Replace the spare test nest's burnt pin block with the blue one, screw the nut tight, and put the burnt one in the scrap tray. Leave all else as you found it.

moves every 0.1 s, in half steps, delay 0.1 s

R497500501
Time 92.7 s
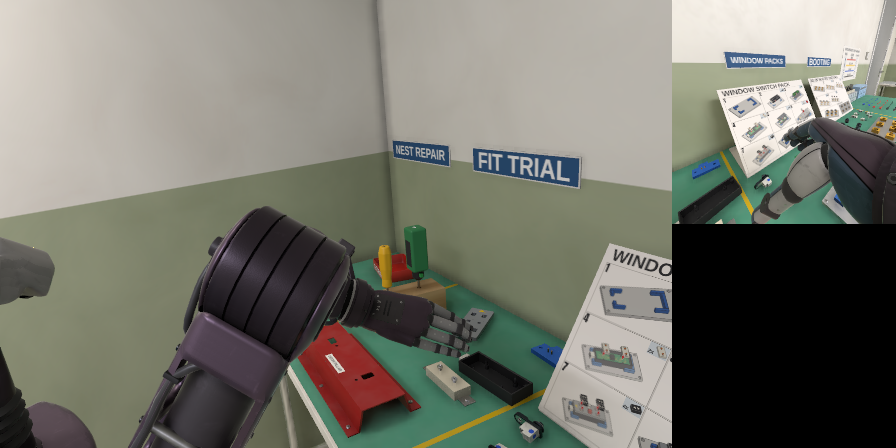C516 R524582392552571548577485438081t513490603i518589604m503590605r489590602l476588586e484529325

hold
Ri501500500r500491501l500498501
Rm501500500r500464495l502480506
Ri502500500m502500500r502446473l505455497
Rr502456456l506448473
Rl504466460
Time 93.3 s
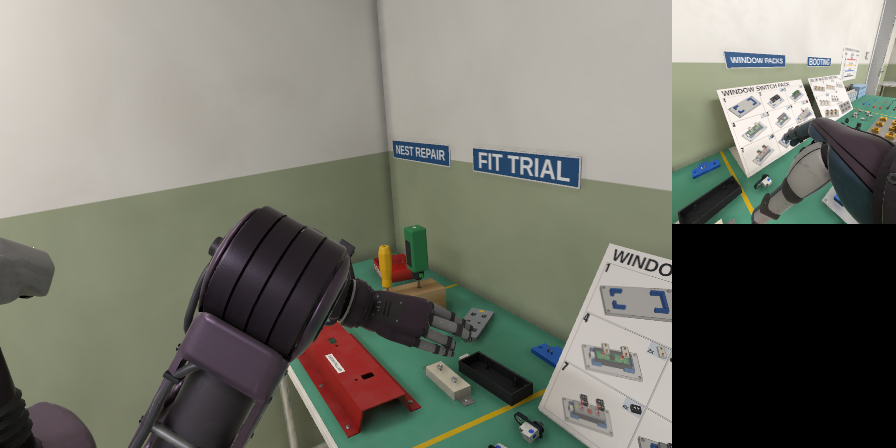C516 R524582392552571548577485438081t513490603i519589604m504590605r489554597l478566591e484529325

hold
Rl500500487
Rr500500498l501500498
R497496501r500500498l500500498
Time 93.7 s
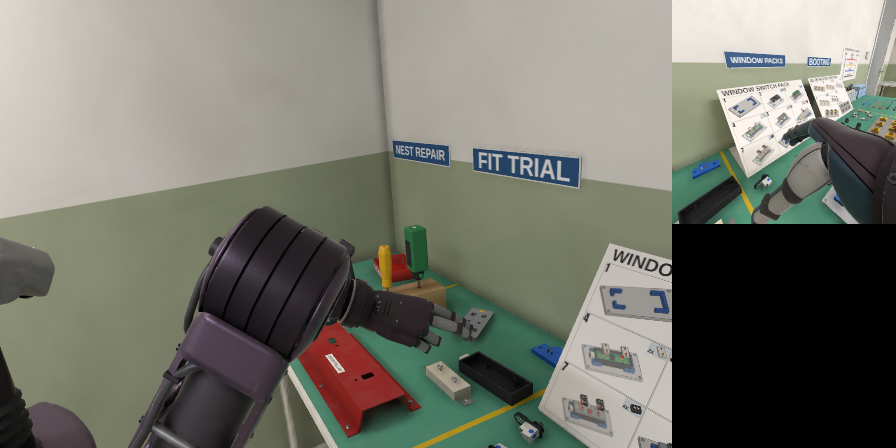C516 R524582392552571548577485438081t513489603i520589604m505590605r491533559l482532552e484529325

R497490501e500492500
R497482501r500500498l500500499e500484500
R499476502l500501499e502476501
R499470502e502468501
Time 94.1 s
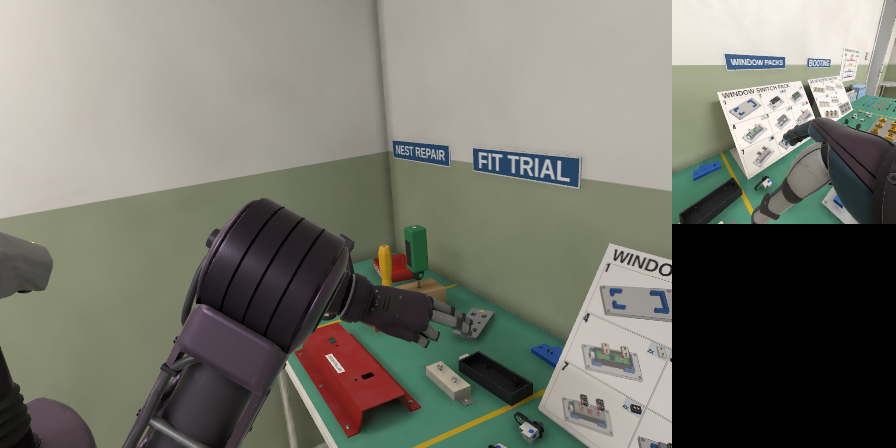C516 R524579392552571548577485438081t513489603i520589604m505590605r491533557l482532551e484528325

R498460499r500501499e500460500
R497454501e499456497
R497446501e498456496
R497446501e498456496
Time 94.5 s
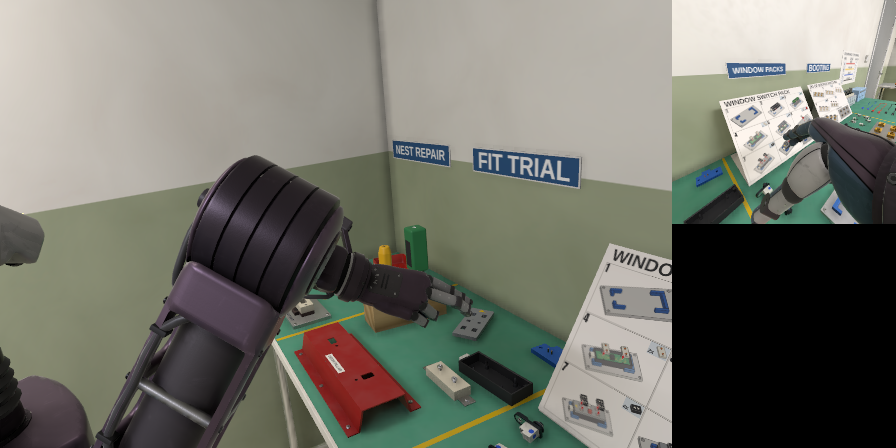C516 R525571392552571548577485438081t513489603i520589604m505590605r491534556l482533550e484520325

R497452501e499456497
R497454501e501456498
R497456501e500456500
R497456501e500456500
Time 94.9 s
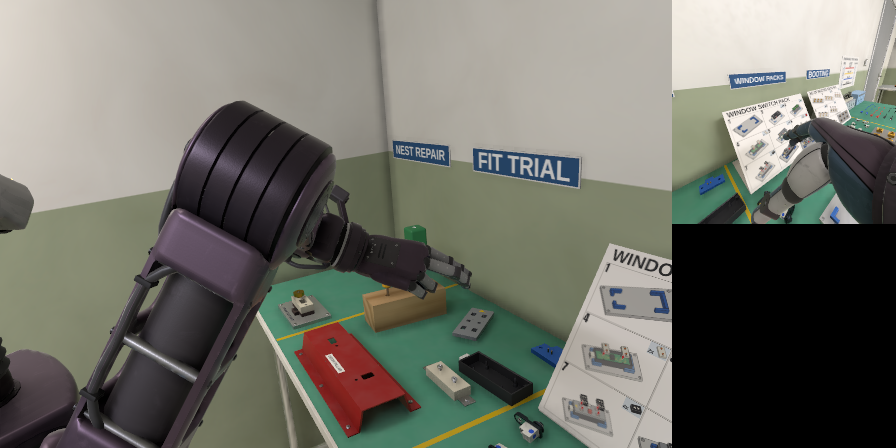C516 R524561392552571548577485438081t513489603i520589604m505590605r491534556l482533550e483511324

R497458501e502456501
R497456501e502456501
R499454502e500454500
R497452501e499454497
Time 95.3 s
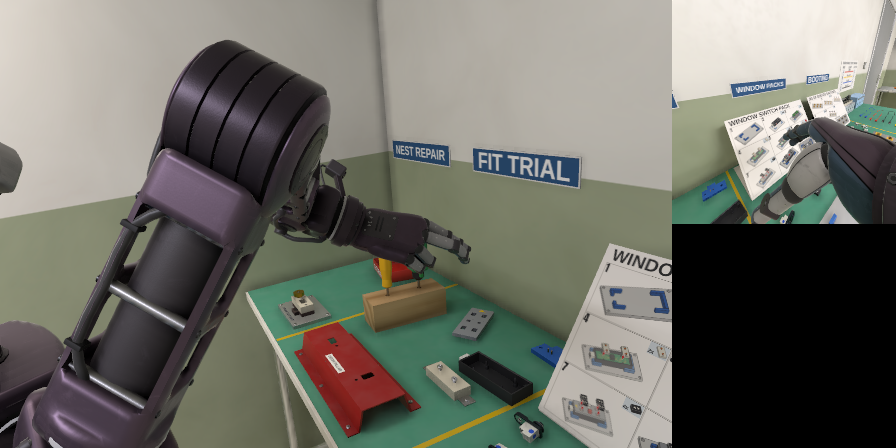C516 R524552392552571548577485438081t513489603i520589604m505590605r491534556l482533550e483502324

R497454501e501456498
R497456501e501456498
R497458501e502458501
R497454501e500456500
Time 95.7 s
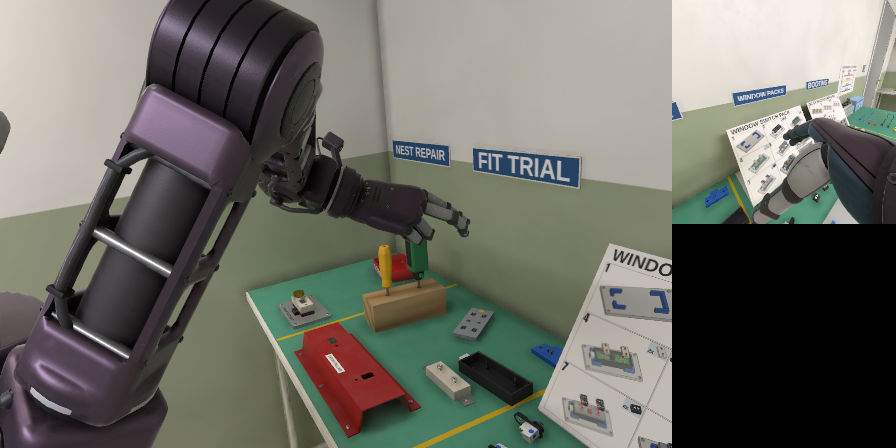C516 R524543392552571548577485438081t513489603i520589604m505590605r491534556l482533550e483493324

R497454501e500456500
R497454501e500456500
R497454501e500456500
R497456501e500456500
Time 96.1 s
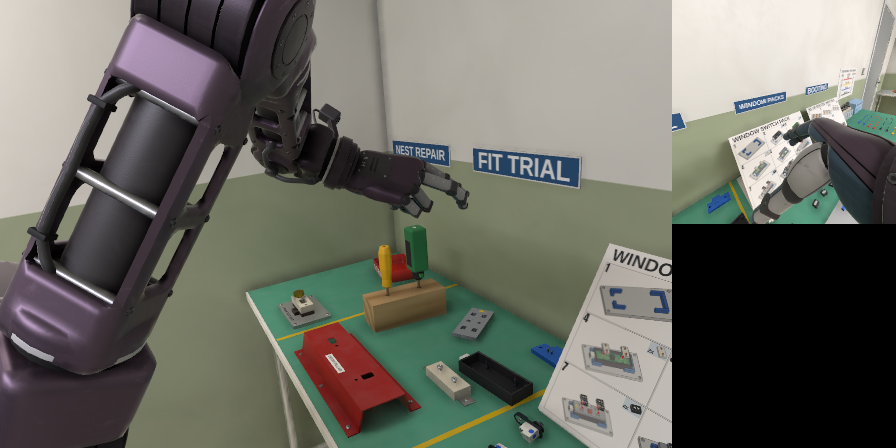C516 R524534392552571548577485438081t513489603i520589604m505590605r491534556l482533550e483484324

R499458502e500456500
R497456501e500456500
R497454501e501456498
R497452501e501456498
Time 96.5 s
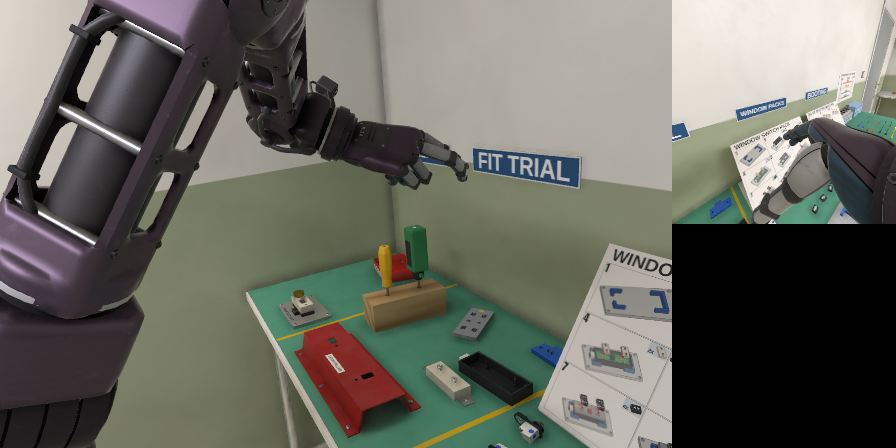C516 R525525392552571548577485438081t513489603i520589604m505590605r491534556l482533550e483475324

R497454501e500456500
R497456501e500456500
R497458501e500456500
R497456501e500456500
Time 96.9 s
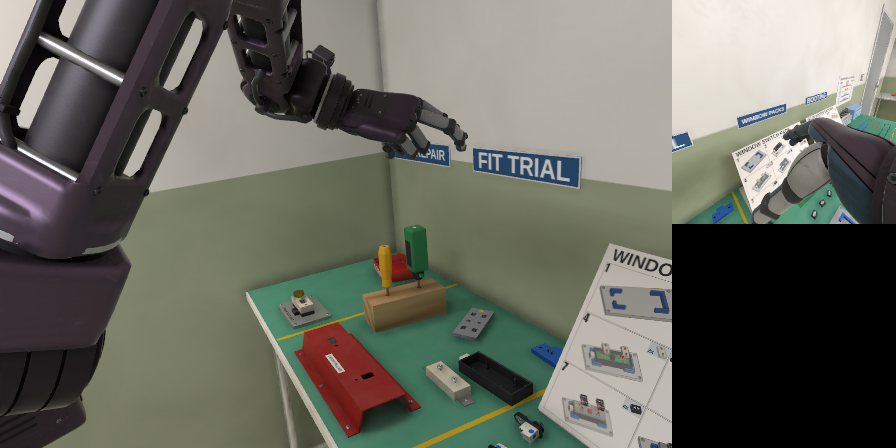C516 R525516392552571548577485438081t513489603i520589604m505590605r491534556l482533550e483466324

R497456501e500456500
R497456501e500456500
R497456501e501456498
R497454501e501456498
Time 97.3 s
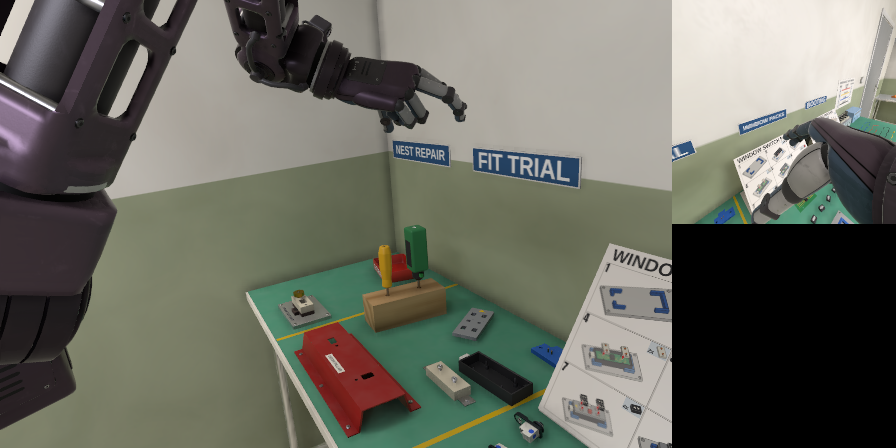C516 R525507392552571548577485438081t513489603i520589604m505590605r491534556l482533550e483457324

R497458501e502456501
R497464501e502458504
R497474501e502466504
R497482501e502478501
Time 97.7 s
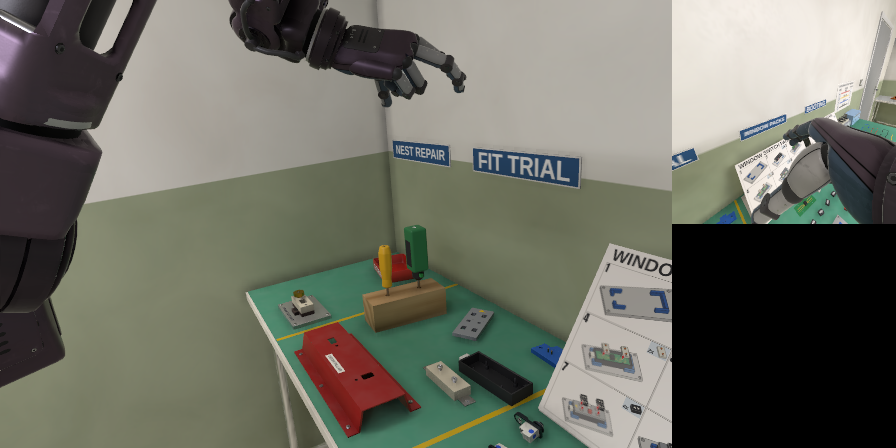C516 R525499392552571548577485438081t513489603i520589604m505590605r491534556l482533550e483448324

R497490501e502490501
hold
hold
R497500501502502501500
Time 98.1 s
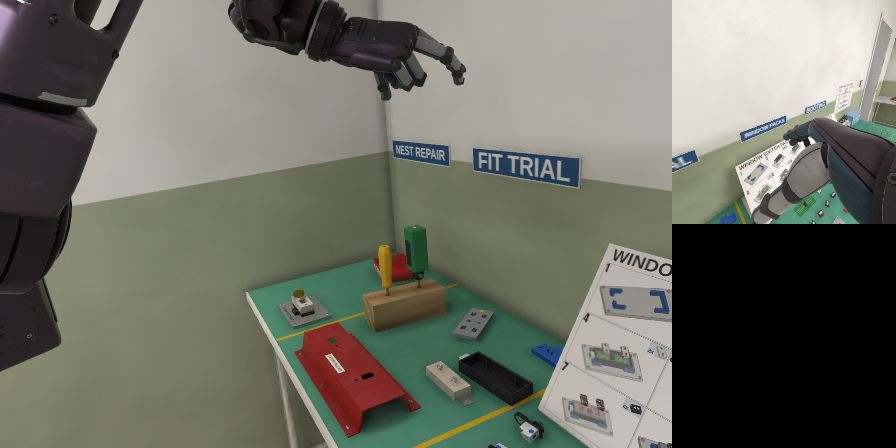C516 R525498392552571548577485438081t513489603i520589604m505590605r491534556l482533550e484445325

R491512499505508508500
R484528499511514516500e490498515
R477550500519526526500e490498524
R468570499524536536500e504510528
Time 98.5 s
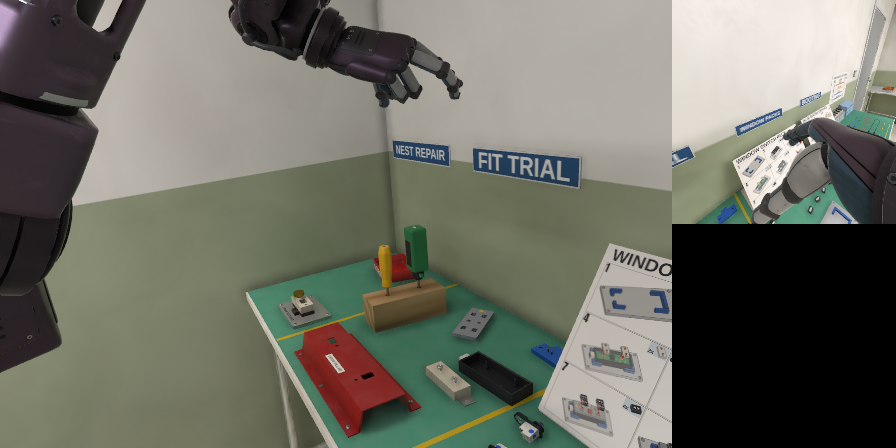C516 R523502392550572548574494433081t513489603i520589604m505590605r491534556l482533550e484445326

R462590497530546547500e528526527
R458604495533554556500e541536521
R457608494534560559500
R457604494531560560500
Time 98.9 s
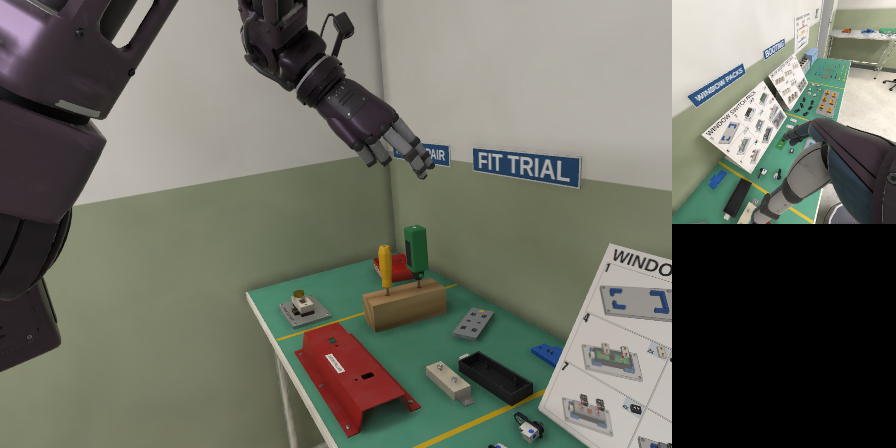C516 R515521391542577549543531415081t513489603i520589604m505590605r491534556l482533550e487449332

R457600494529562559500e566564496
R458594495529564556500e567570487
R463588496529566556500e574586473
R464580497527568555500e575600460
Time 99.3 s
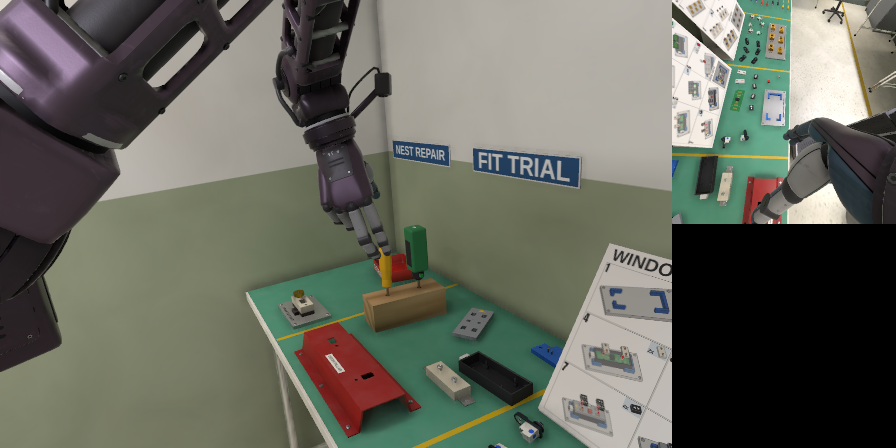C516 R507542390533581549487555418081t513489603i520589604m505590605r491534556l482533550e499461332

R470572495525568554500e571612447
R473564495525568551500e558612442
R474558496524570548500e542598437
R476554497524570545500
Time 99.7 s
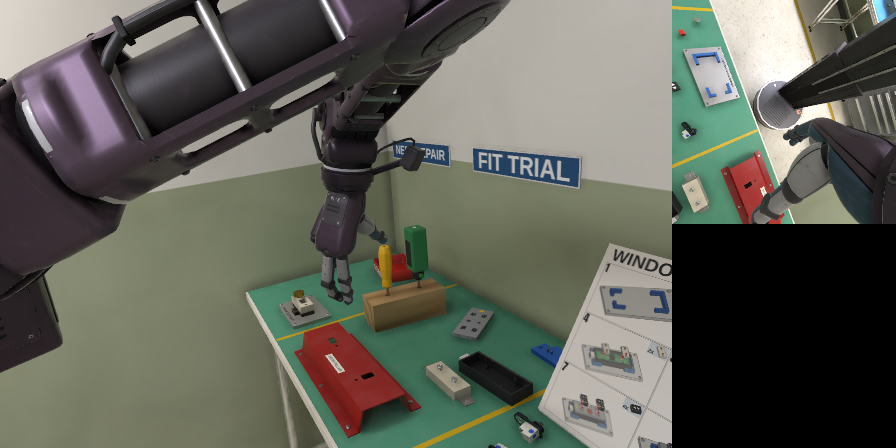C516 R501556389527583549433553448081t513489603i520589604m505590605r491534556l482533550e513482323

R478550498524570545500
R478548498524570545500
R479548496524570545500
R479550496524572545500e502544447
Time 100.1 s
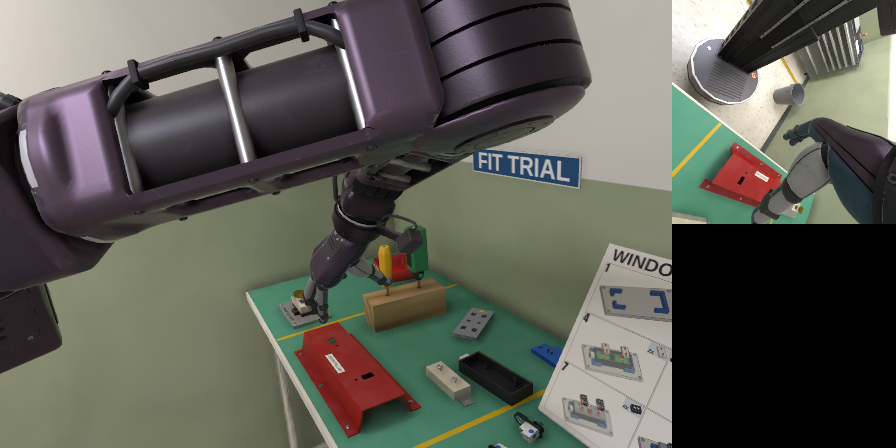C516 R497567389525583549405531497081t513489603i520589604m505590605r491534556l482533550e517495312

R479550496524572545500e500534455
R478548498523570543500
R478540498519558538500
R479530499516546531500e501494517
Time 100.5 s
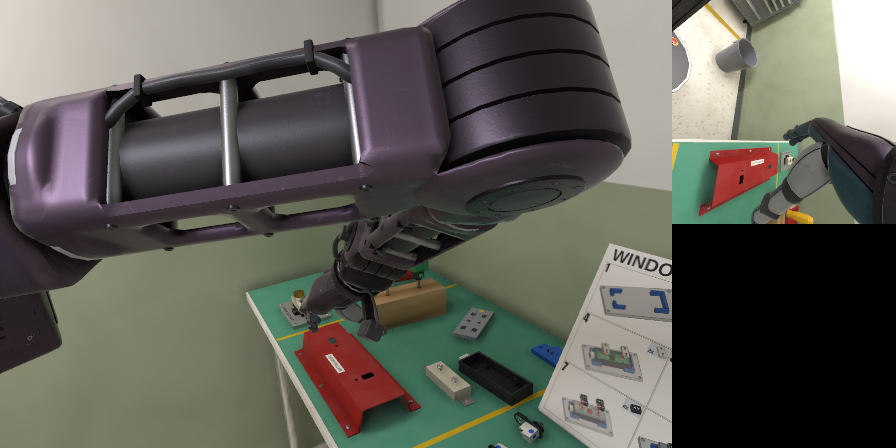C516 R493577388524584549411498546081t513489603i520589604m505590605r491534556l482533550e517502305

R484526499513538525500e502502515
R487530499513544525500e502534501
R483538497515554533500
R482546496517566541500e493606462
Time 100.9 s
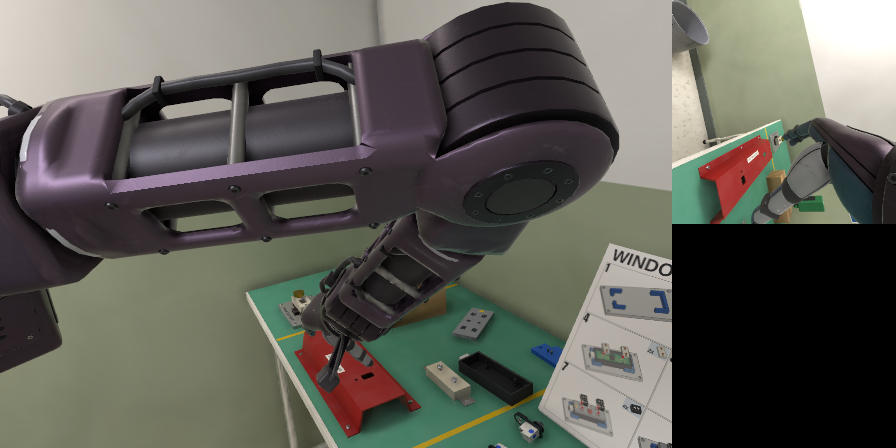C516 R490583388523583550432476570081t513489603i520589604m505590605r491534556l482533550e517504307

R479548496519570545500e484624454
R480548494518568542500e476618466
R480538497517558534500
R484532499514548530500
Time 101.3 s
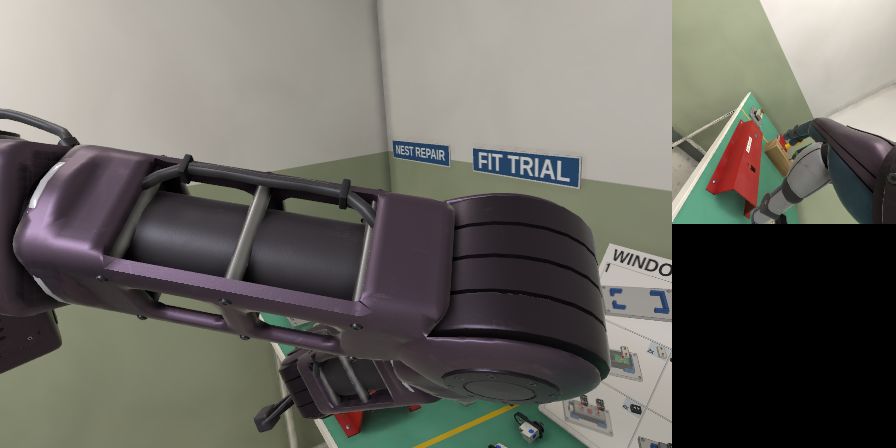C516 R486593387521584550481454587081t513489603i520589604m505590605r491534556l482533550e515525301

R487522501511536521500
R492514502508524514500
R494506501
hold
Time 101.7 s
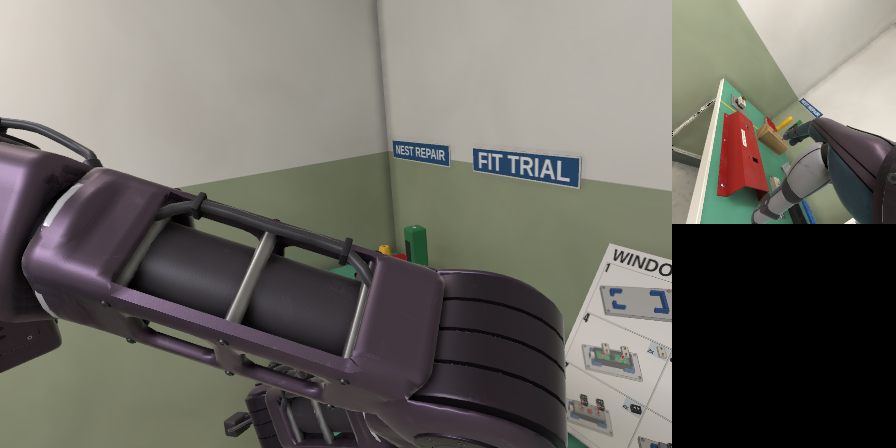C516 R484597387521584550507447585081t513489603i520589604m505590605r491534556l482533550e512536303

hold
R497500501
hold
R496500502
hold
R496500502
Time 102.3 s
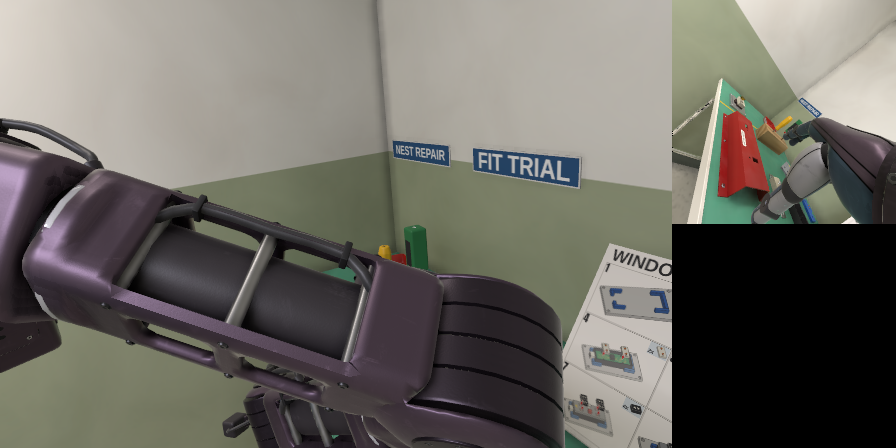C516 R484597387521584550508447585081t513489603i520589604m505590605r491534556l482533550e512536303

hold
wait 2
B502502500
B506507500
B511514500
